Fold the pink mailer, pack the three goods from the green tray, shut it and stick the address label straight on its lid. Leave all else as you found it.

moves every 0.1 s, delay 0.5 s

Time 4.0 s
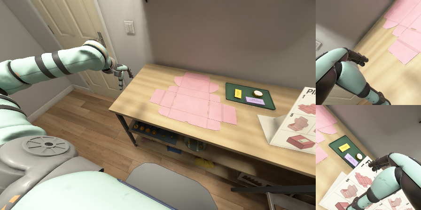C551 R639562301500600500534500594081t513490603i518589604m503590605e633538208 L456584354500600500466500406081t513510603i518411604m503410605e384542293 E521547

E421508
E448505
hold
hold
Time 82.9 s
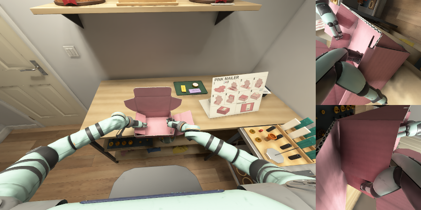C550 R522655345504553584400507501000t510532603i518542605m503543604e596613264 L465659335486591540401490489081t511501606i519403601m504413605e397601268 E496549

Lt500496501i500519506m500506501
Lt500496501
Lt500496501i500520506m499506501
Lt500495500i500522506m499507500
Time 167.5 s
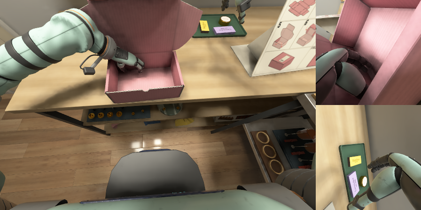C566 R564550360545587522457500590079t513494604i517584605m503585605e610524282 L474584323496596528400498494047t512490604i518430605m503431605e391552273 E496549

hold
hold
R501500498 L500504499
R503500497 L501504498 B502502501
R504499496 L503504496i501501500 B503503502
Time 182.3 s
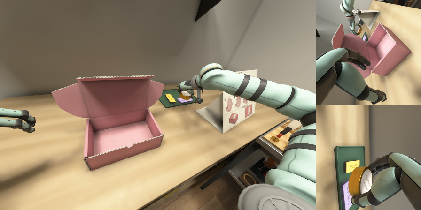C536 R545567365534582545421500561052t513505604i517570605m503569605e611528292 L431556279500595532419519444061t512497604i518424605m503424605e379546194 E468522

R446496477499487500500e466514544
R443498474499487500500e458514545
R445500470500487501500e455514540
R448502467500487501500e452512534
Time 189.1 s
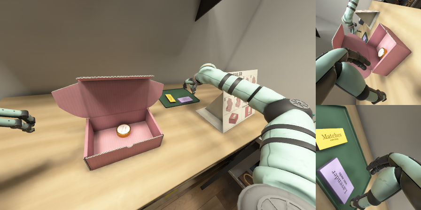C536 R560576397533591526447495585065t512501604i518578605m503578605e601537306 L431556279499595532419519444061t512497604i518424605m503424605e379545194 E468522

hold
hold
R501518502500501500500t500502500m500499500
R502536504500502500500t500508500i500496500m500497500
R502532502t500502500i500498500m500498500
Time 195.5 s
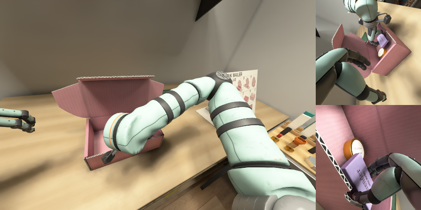C536 R494588312536591523454495589045t513510605i517567605m503568605e550532322 L431556279500595532419519444061t512497604i518424605m503424605e380545194 E468522

hold
Rt500513498i500491499m500495499
Rt501500500i500499500m500499500
Rt500499500i500501500m500501500
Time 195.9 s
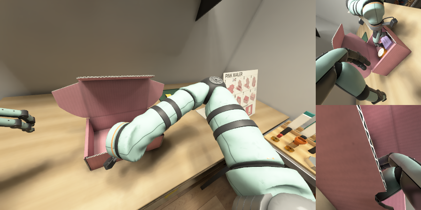C536 R494593312536591523454496589045t513511605i518567605m503568605e549535322 L431556279500595532419519444061t512497604i518424605m503424605e380545194 E468522

Rt500499500i500502500m500502500
Rt500499500i500503500m500503500
Rt500498500i500503500m500503500
Rt500496500i500504500m500504500
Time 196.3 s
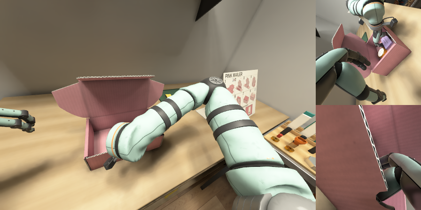C536 R494593312536591523454496589046t513510604i518567605m503568605e549536322 L431556279500595532419519444061t512497604i518424605m503424605e380545194 E468522

Rt500497500m500502500
Rt500499500
hold
R501489499
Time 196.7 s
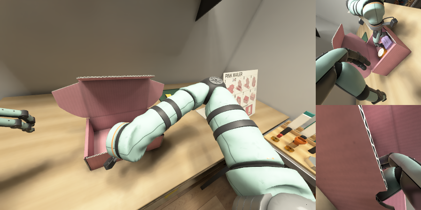C536 R494593312535591523454496589051t513507604i518570605m503570605e549536323 L431556279500595532419519444061t512497604i518424605m503424605e380545194 E468522

R500472500
R500458503
R501451510
R509454518500504501500m500501500e525485495
R524465524500511504500e534491494
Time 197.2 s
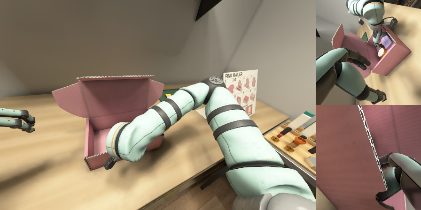C536 R494593312535591523454496589056t513505604i518573605m503573605e549536323 L431556279500595532419519444061t512497604i518424605m503424605e380545194 E468522

R539479528499520508500t500499500i500501500m500502500e543496492
R550490528499527510500e550501490
R555495529499530511500t500498500i500502500m500502500 L501498499500500500500
R555497530500531511500i500502500
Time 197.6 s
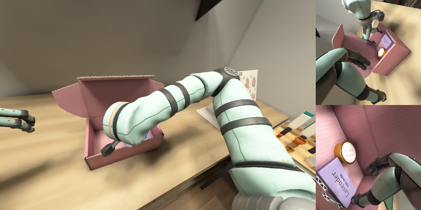C536 R494577314535591523454496589056t513505604i518573605m503573605e553525320 L431556279500595532419519444061t512497604i518424605m503424605e380545194 E468522

R550498533501531511500t500498500i500502500m500502500
R543498537502532511500
R535499543504532511500
R527500549506531510500
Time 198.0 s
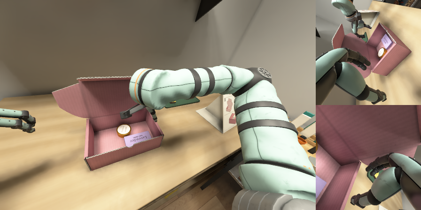C536 R508567326530595512481494598058t513504605i518574605m503574605e573523316 L431556279500595532419519444061t512497604i518424605m503424605e380546194 E468522

R521500552507531509500
R515502554508531509500
R508505555509529508500
R501510555509527507500
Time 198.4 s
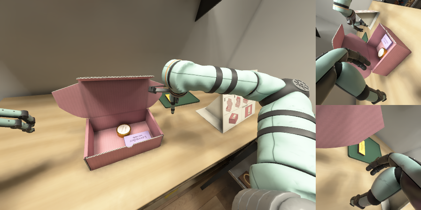C536 R529567341515599500529495596061t513503605i518576605m503576605e590525309 L431556279500595532419519444061t512497604i518424605m503424605e379546194 E468522

R493514554509524505500
R487519553509521503500
R487516540508515502500
R493508518
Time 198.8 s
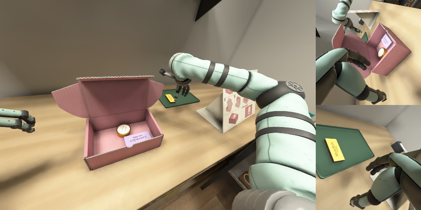C536 R538567364500600505570497571062t513502605i518576605m503576605e588527311 L431556279500595532419519444061t512497604i518424605m503424605e379546194 E468522

R498501503503501500500
hold
hold
R500518502
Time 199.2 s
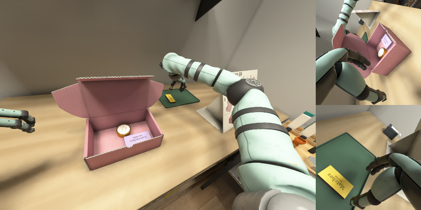C536 R536574389496599516592498540062t513502605i518576605m503576605e570533320 L431556279500595532419519444061t512497604i518424605m503424605e379546194 E468522

R501535505
R502532504t500506500i500496500m501498500
R501521500t500502500i500498500
R500514498t500504500i500497500
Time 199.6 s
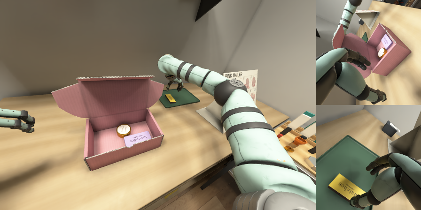C536 R534576394496598520594497534062t513502605i518576605m503576605e564535322 L431556278500595532419519444061t512497604i518424605m503424605e379545193 E468522

R500512498t500512500i500492500m500495500
R501507498t500503500i500498500m500499500
Rt500498500i500501500m500499500
R500499499
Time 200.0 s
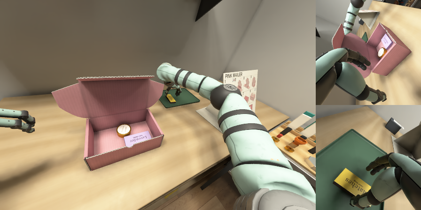C536 R534587396496598520594497534061t513503605i518576605m503576605e564540322 L431556279500595532419519444061t512497604i518424605m503424605e380546193 E468522

Rt500502500i500497500m500497500
Ri500495500m500495500
hold
Rt500504500i500495500m500495500
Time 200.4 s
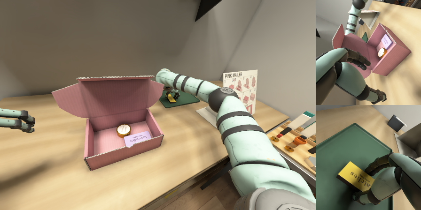C536 R534593396496598520594497534047t513512605i518569605m504572605e564543323 L431556278500595532419519444061t512497604i518424605m503424605e380546194 E468522

Rt500504500i500495500m500495500
Ri500495500m500495500
Rt500504500i500495500m500495500
Rt500499500i499500500m500495500
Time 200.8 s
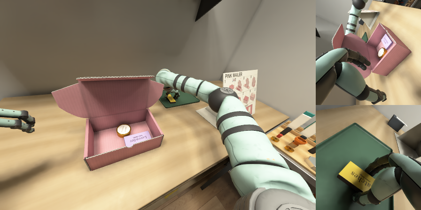C536 R534593396496598520594497534048t513510605i518569605m504570605e564543323 L431556278500595532419519444061t512497604i518424605m503424605e380546193 E468522

Rt500504499i500497499m500499500
Rt501515497i500491498m500498499
Rt501524494i500486497m500495498
Rt502525494i499485497m500493498
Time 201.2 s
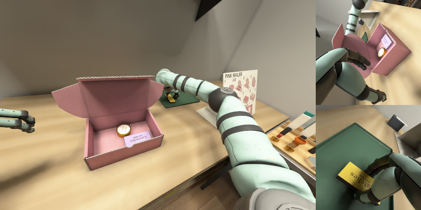C536 R534593396496598520594497534039t513513605i518564605m504565605e564543323 L431556278500595532419519444061t512497604i518424605m503424605e380546193 E468522

R500496498t502525494i499483496m500491498
R500487498
R500477498
R499473498
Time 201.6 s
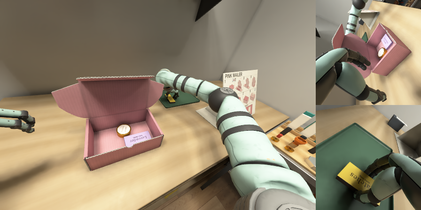C536 R534593396496598520594497534037t513514604i518562605m504563605e564543323 L431556278500595532419519444061t512497604i518424605m503424605e380546193 E468522

R499475497
R500484498
hold
R500498499
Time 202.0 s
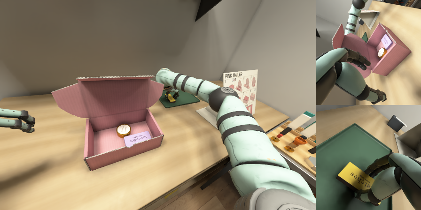C536 R534591396496598520594497534035t513515604i517562605m504563605e564542323 L431556278500595532419519444061t512497604i518424605m503424605e380546193 E468522

hold
hold
hold
R501498497
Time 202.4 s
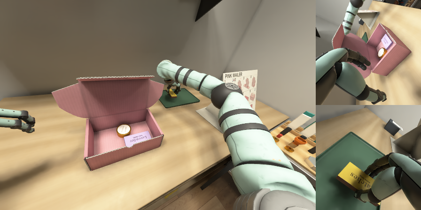C536 R534582396496598520594497534035t513515604i517562605m504562605e564538322 L431556279500595532419519444061t512497604i518424605m503424605e380546194 E468522

R502498497
hold
hold
R500477488500497500500
R500458476500492500500
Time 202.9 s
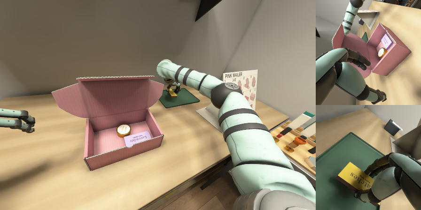C536 R533582396496598520594497534035t513515604i517562605m504562605e564538322 L431556278500595532419519444061t512497604i518424605m503424605e380546193 E468522

R506463461500483500500
R512477448500475500500
R510487442499472500500
R503493440499472500500
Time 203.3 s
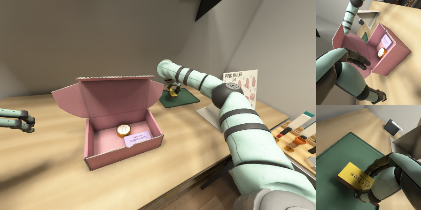C536 R534581395496598520594497535035t513515604i517562605m504562605e564538322 L431556278500595532419519444061t512497604i518424605m503424605e380545193 E468522

R496496440498472500500
R490497441498472500500
R484498444498474500500
R478498449498475500500
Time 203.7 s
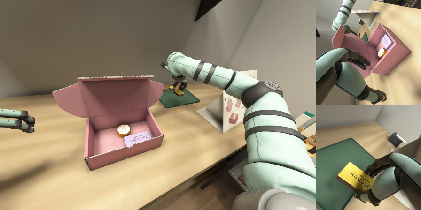C536 R537568377490598520579496561035t513515604i517562605m504562605e583530315 L431556278500595532419519444061t512497604i518424605m503424605e379546194 E468522

R468498457499476501500
R459497464499478501500
R451498470499479500500
R446499472499480500500e464496527
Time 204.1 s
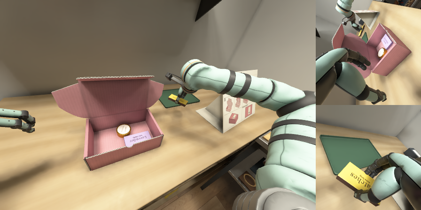C536 R534567351484598514547495588035t513515604i517562605m504562605e601528303 L431556279500595532419519444061t512497604i518424605m503424605e379546194 E468522

R445500470499480501500
R447500467499480501500
R447500468499481501500
R446499471500481501500
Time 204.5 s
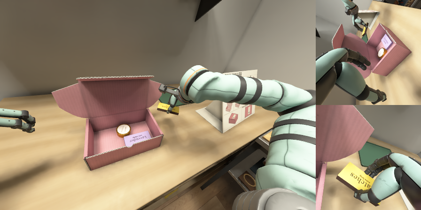C536 R519566333480598507515496599035t513515604i517562605m504562605e601527303 L431556279500595532419519444061t512497604i518424605m503424605e379546194 E468522

R446500472500481501500
R450503472500482501500
R464514473500487501500
R480526476499493501500
